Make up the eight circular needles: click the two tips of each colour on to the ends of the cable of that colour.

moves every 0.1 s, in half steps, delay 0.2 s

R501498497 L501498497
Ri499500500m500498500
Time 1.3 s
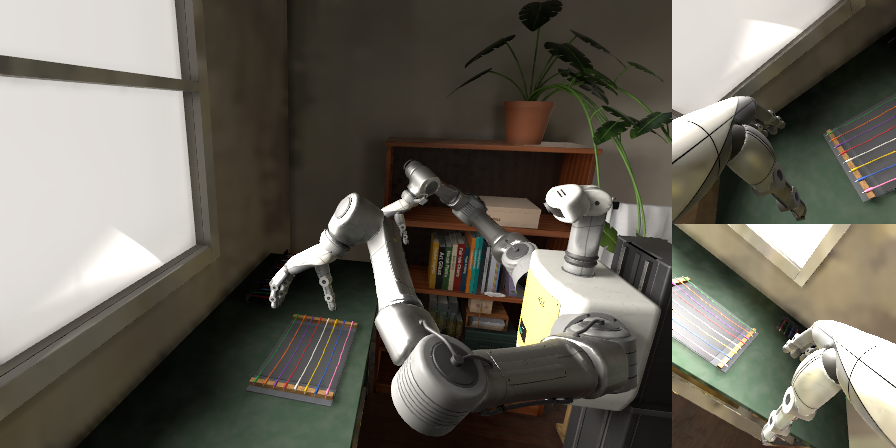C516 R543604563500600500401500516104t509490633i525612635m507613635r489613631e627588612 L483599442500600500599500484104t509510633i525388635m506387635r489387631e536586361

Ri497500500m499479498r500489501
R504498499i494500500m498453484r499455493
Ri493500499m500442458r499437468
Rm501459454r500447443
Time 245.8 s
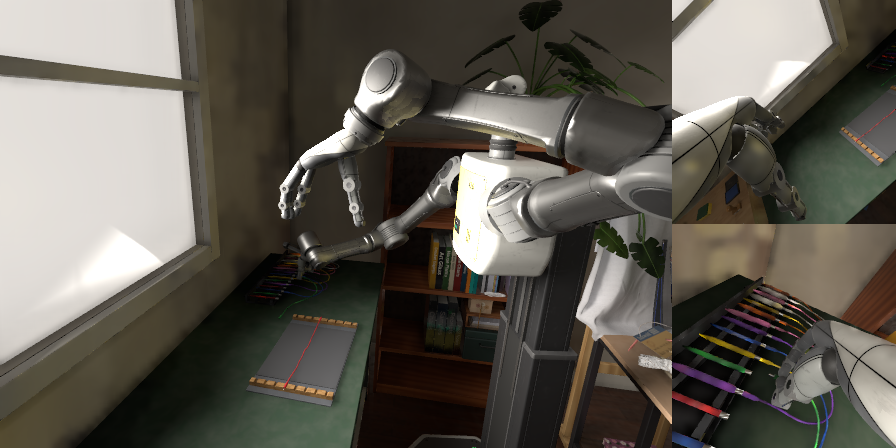C516 R462667617475597505522500598000t518543622i520558623m507549568r489546561e554615613 L495540408500600500593500464104t509510633i525388635m506387635r489387631e592509353

R494502501t502508496i501493496
Rt502505498i500495498
Rt502504498i500496498m500500501
R502498501t502504498r500500501
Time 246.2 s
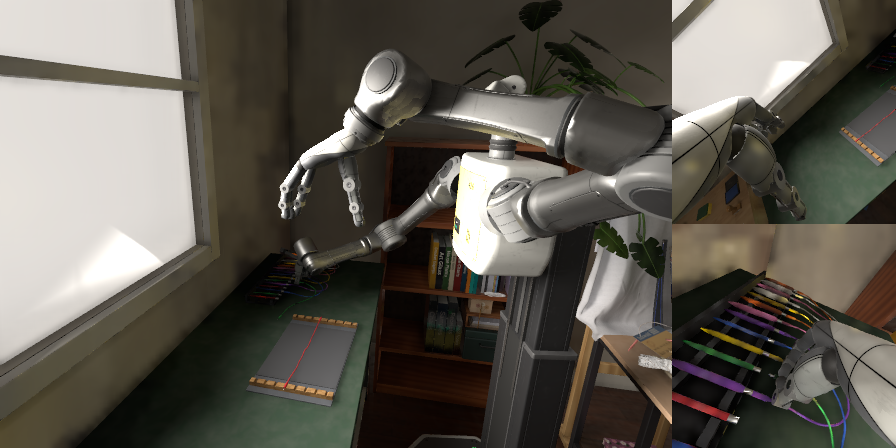C516 R460672618475597506522500597000t518543622i520558623m507549568r489546561e552615611 L495540408500600500593500464104t509510633i525388635m506387635r489387631e592509353

Rt502504498m500499502
Rt502505498
R500498500
R496498501
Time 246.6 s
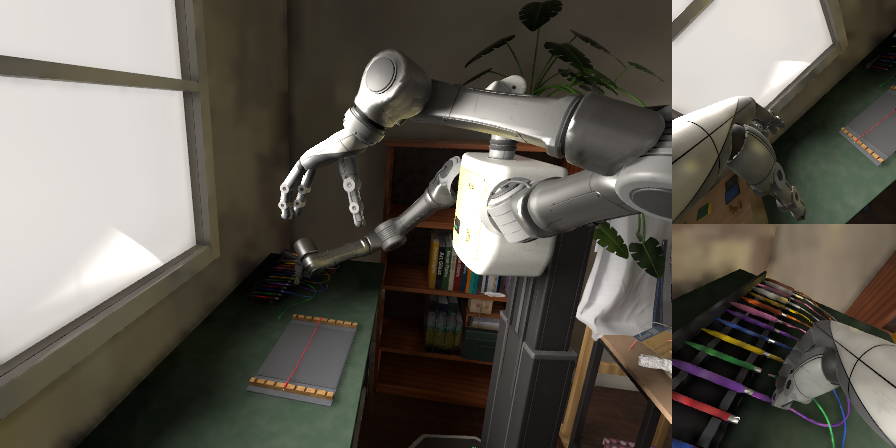C516 R459672618475597506522500598000t518542622i520558623m507548569r489546561e552615611 L495540408500600500593500464104t509510633i525388635m506387635r489387631e592509353

R493498504
R495498503
R496498501
hold
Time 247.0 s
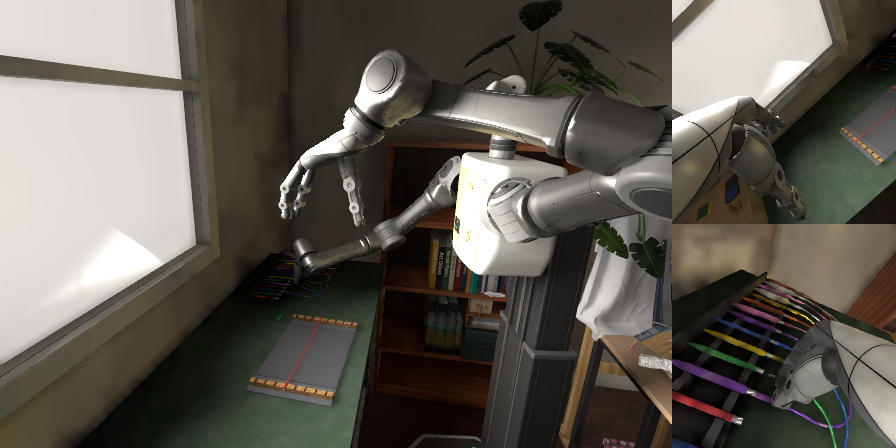C516 R458671618475597506522500598000t518542622i520558623m507548570r489546561e551615610 L495540408500600500593500464104t509510633i525388635m506387635r489387631e592509353

Rt502505498m500500501r500499501
hold
R502498501
hold
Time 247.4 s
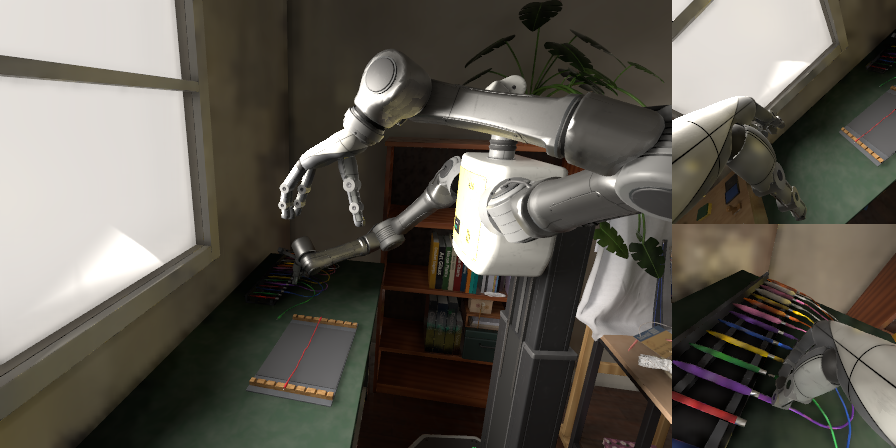C516 R458671618475597506522500598000t518542622i520558623m507548570r489546562e551615610 L495540408500600500593500464104t509510633i525388635m506387635r489387631e592509353

hold
R500498500
R496498501
R494498501
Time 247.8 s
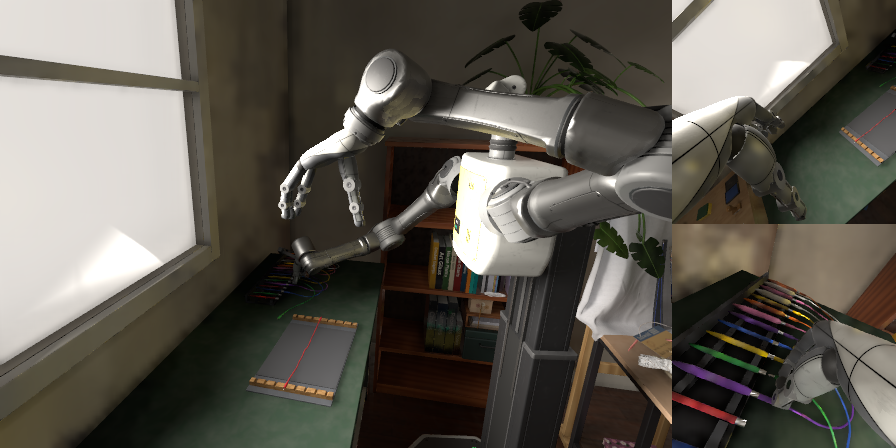C516 R458671618475597506522500598000t518542622i520558623m507548570r489545562e551615610 L495540408500600500593500464104t509510633i525388635m506387635r489387631e592509353

R495498503
R497498503
hold
Rt502505498
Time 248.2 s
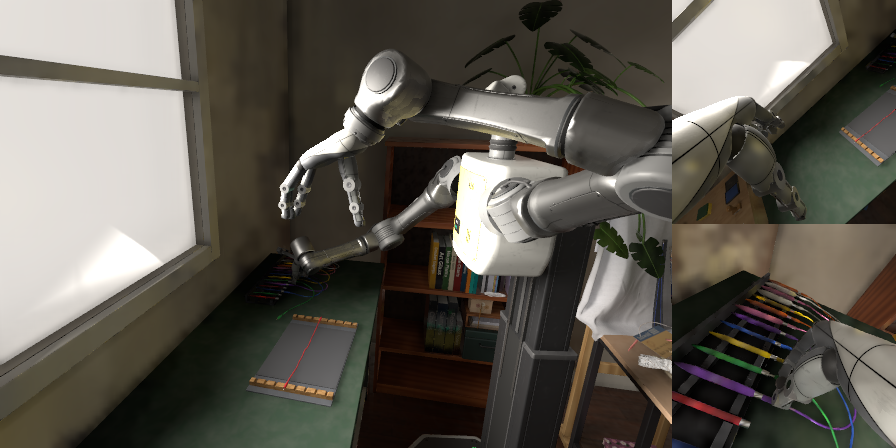C516 R456671618475597506522500598000t518542622i520558623m507548570r489545562e549614609 L495540408500600500593500464104t509510633i525388635m506387635r489387631e592509353

Rt502506498i500495498m500501499r500501499
Rt503507497i501494497m500501498
Rt503508497r500501498
Rt503512495i502490495r499500500
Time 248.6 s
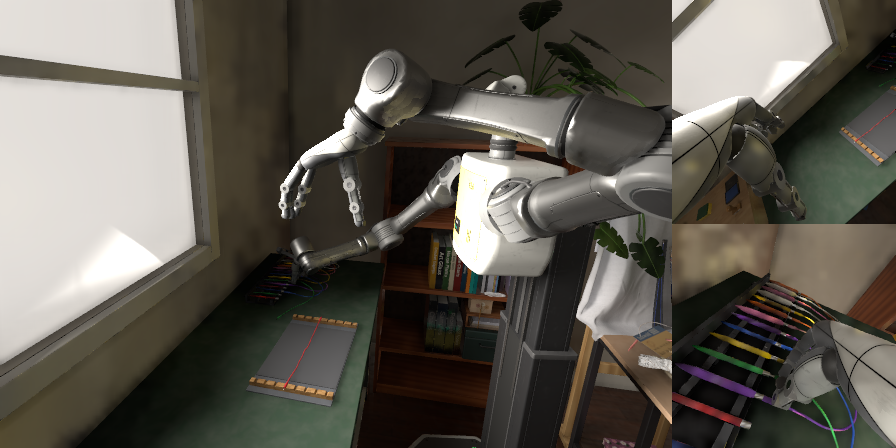C516 R456671619475597506522500598000t518542622i520558623m507548570r489546562e549614609 L495540408500600500593500464104t509510633i525388635m506387635r489387631e592510353

R498498500t504520490i504482489m500499501r500499501
R496498501t505529483i506474480
R494498501t505530482i506473479m499500500r500500499
R493498504t506531482m500501499
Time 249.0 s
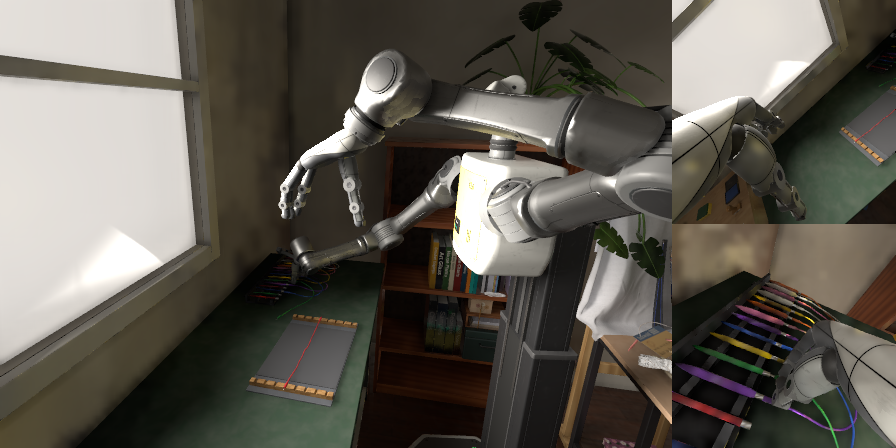C516 R456671618475597506522500598000t518543622i519558623m507548569r489546561e549614609 L495540408500600500593500464104t509510633i525388635m506387635r489387631e592510353

R489498505t505531482
R486498503t505530482m500500499
R484498504t505530482r500501500
R484498504t505530482i506472479
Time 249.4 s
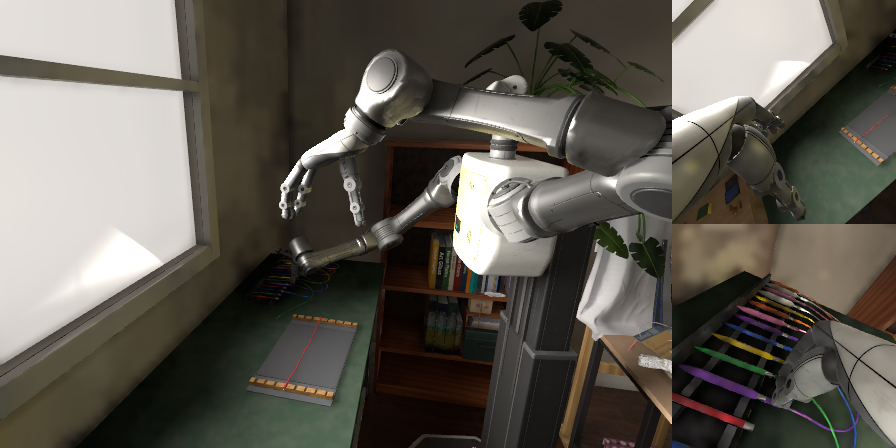C516 R455671619475597506522500597000t518543623i520558624m507549569r489546561e548614609 L495540408500600500593500464104t509510633i525388635m506387635r489387631e592510353

hold
Rt504530482
Rt504530482
Rt504530482
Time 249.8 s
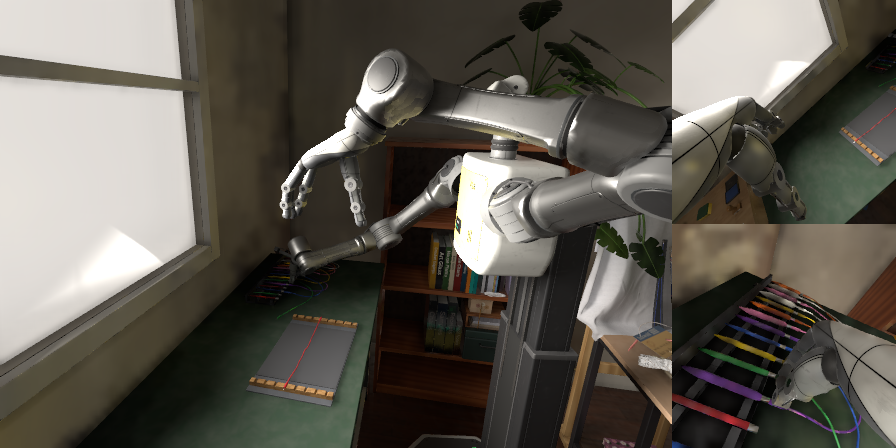C516 R454671619475597506522500597000t518543623i520557623m507548568r489547561e547613608 L496540408500600500593500464104t509510633i525388635m506387635r489387631e592510353

Rt504530482
Rt504530482
Rt504530482
R498498500t504530482
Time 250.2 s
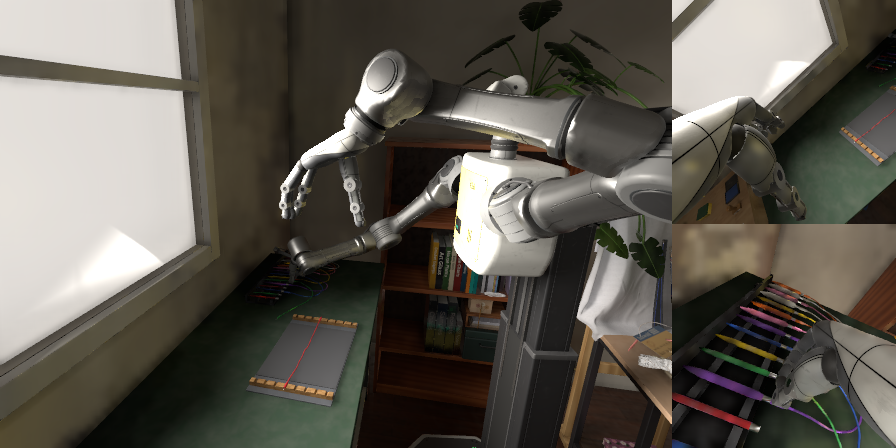C516 R454671619475597506522500598000t518543623i520557623m507548568r489547561e547613608 L495540408500600500593500464104t509510633i525388635m506387635r489387631e592510353

R506498499t504528484i506475482
R510498500t501513494i502488493
Rt500499500i500499500
Ri500501500
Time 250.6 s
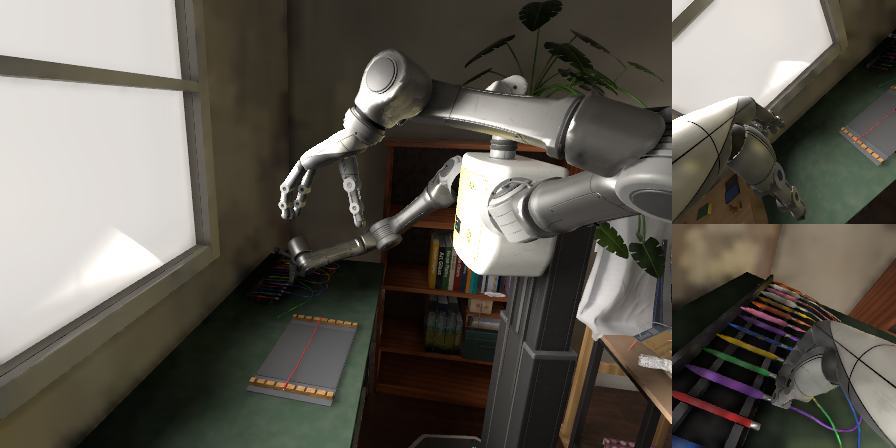C516 R454671618474597506522500598000t518543623i520557623m507548568r489547561e547614608 L495540408500600500593500464104t509510633i525388635m506387635r489387631e592510353

R504498501t500499500
Rt500499500i500502500
Rt500498500i500502500
Rt499495500i499506500m500500502r500498503
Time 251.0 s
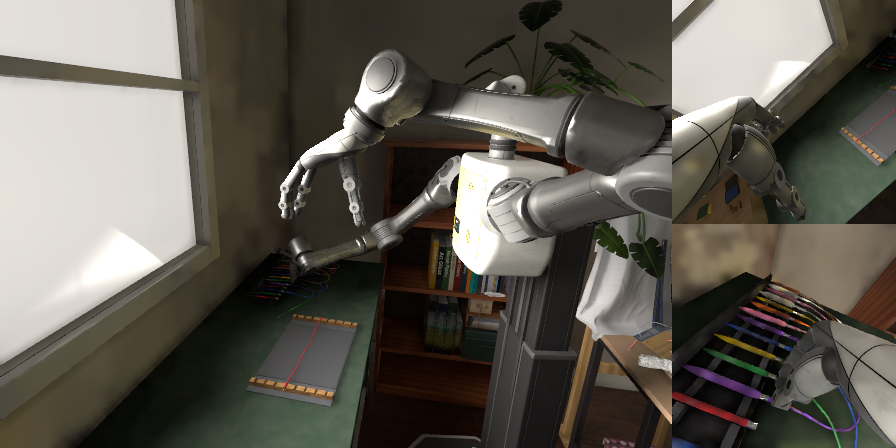C516 R455671618475597506522500598000t518542623i519558623m507548568r489547561e548614609 L495540408500600500593500464104t509510633i525388635m506387635r489387631e592509354

Ri499506500m500499508r500497507
Rm500499509r500497507
Rm500498505r500499506
Rt500499499m500499504r500500504
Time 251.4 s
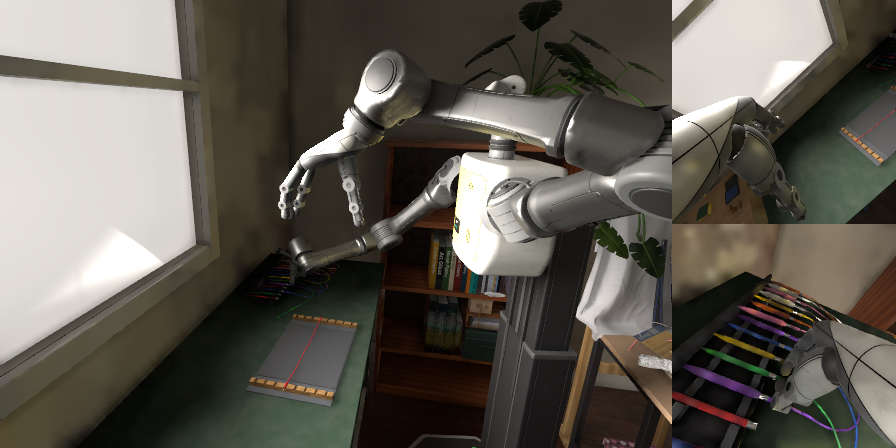C516 R455671618475597506522500598002t517538623i519563623m507548571r489545564e548614608 L495540408500600500593500464104t509510633i525388635m506387635r489387631e592509353

Rm500500502
R502492501m500500503
R502482501m500501502r500500501
R506474499m500501502e498490509
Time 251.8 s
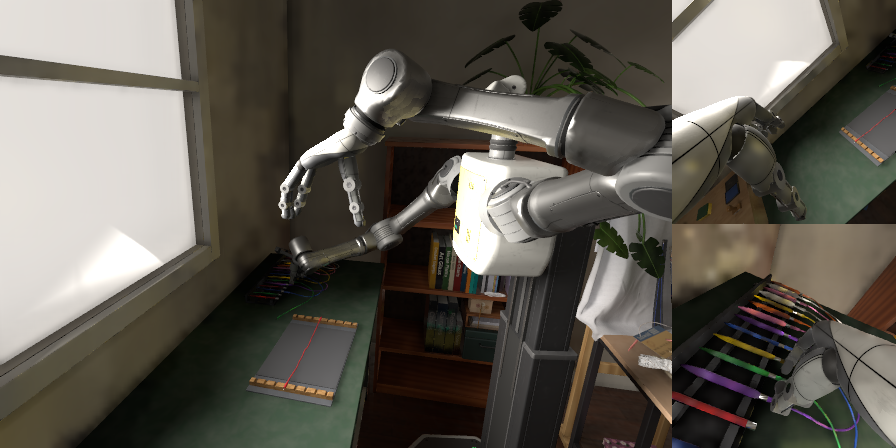C516 R455671618475597506522500598003t517536622i519566624m507546578r489544570e548614609 L495540408500600500593500464104t509510633i525388635m506387635r489387631e592509353

R509472494500498500500
R512472479500484500500
R516470461500466502500
R513472448500452502500
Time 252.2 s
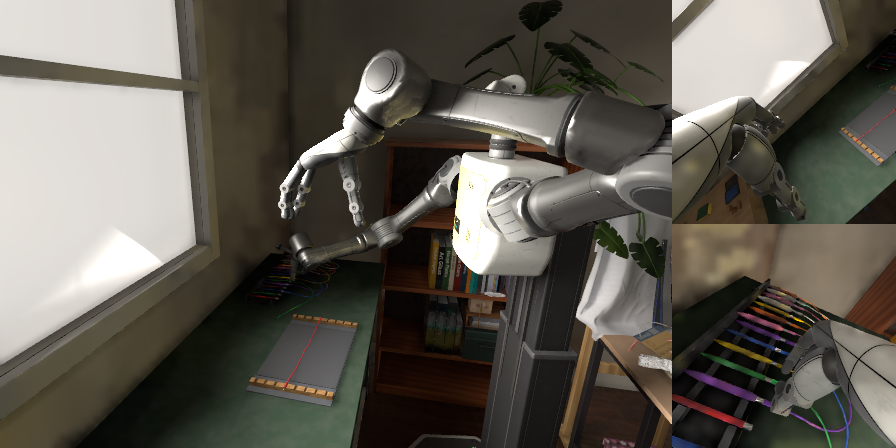C516 R455666618475597505521500598004t517536622i519566624m507547580r489544571e549613611 L495540408500600500593500464104t509510633i525388635m506387635r489387631e592509353

R510480436499446502500e528490534
R504486429499444502500
R500492428499442502500
R496496429497442503500
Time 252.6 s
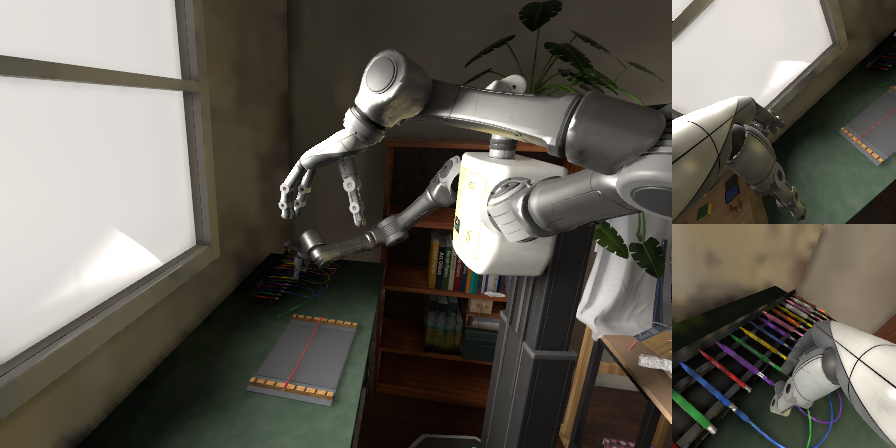C516 R458661606473596497489500599004t517536622i519566624m507547580r489544571e556612617 L495540408500600500593500464104t509510633i525388635m506387635r489387631e592509353

R494498430497442503500e507484523
R494500430497442503500e501482520
R494502430497442503500e497484515
R492506428495442503500e494484510
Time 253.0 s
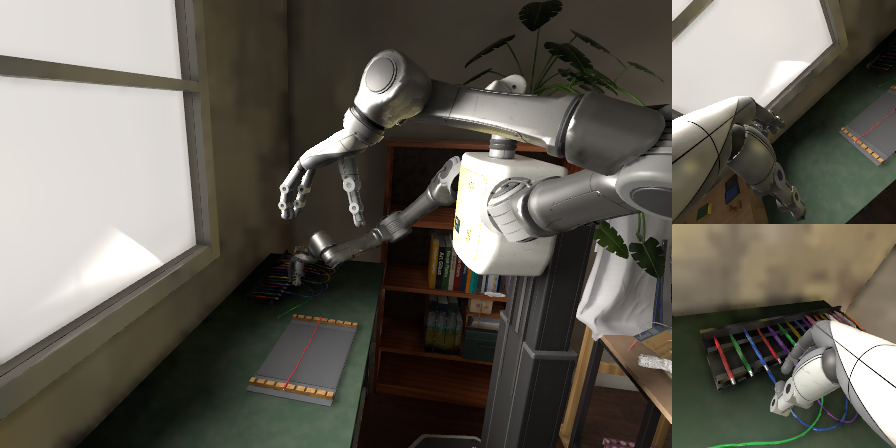C516 R457660590475596485448500586004t517536622i519566624m507547580r489544571e559610622 L495540408500600500593500464104t509510633i525388635m506387635r489387631e592509353

R490510428495444503500e487484507
R493514436497452503500
R496516446497462503500
R496512458496476501500
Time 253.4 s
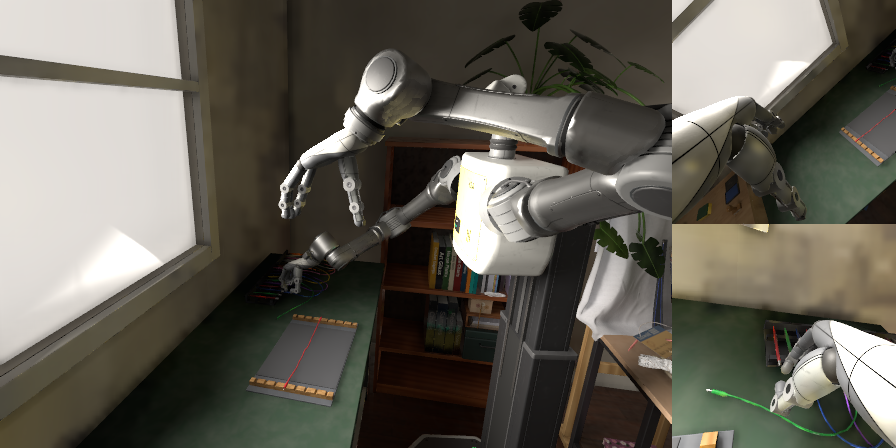C516 R455662574483595474417500556004t517536622i519566624m507547580r489544571e557606625 L495540408500600500593500464104t509510633i525388635m506387635r489387631e592509353

R499512469
R500508482
hold
hold
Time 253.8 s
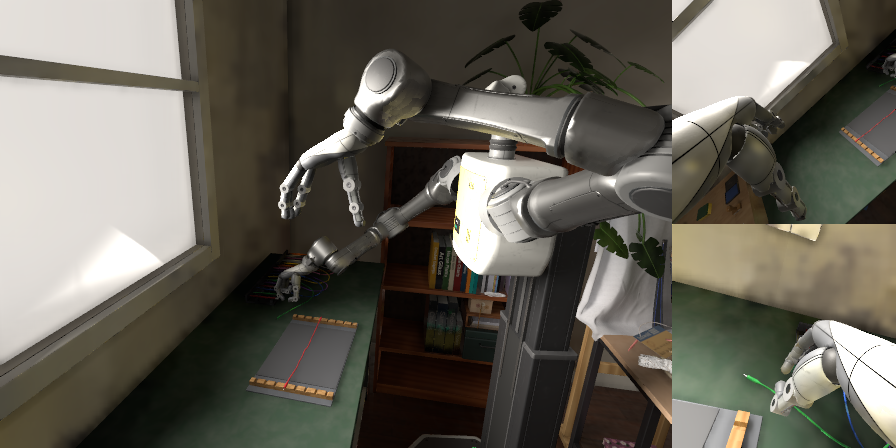C516 R455665564488595470408500539004t517536622i519566624m507547580r489544571e555607623 L495540408500600500593500464104t509510633i525388635m506387635r489387631e592509353

hold
hold
R493512489502504500500
R484526477502506500500
R479530472502508500500
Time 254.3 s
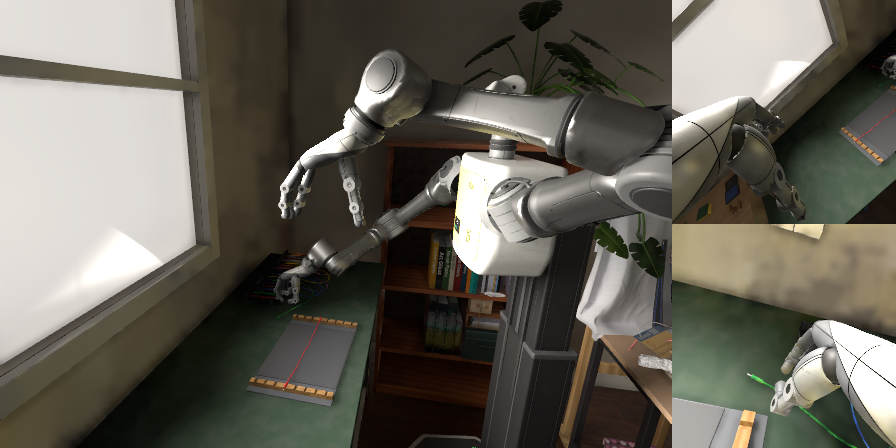C516 R454666563487595470408500540004t517536622i519566624m507547580r489544571e555607622 L495540408500600500593500464104t509510633i525388635m506387635r489387631e592509353

R482528473502508500500
R487526478502508500500
R494524485502508500500e487512470
R499518494
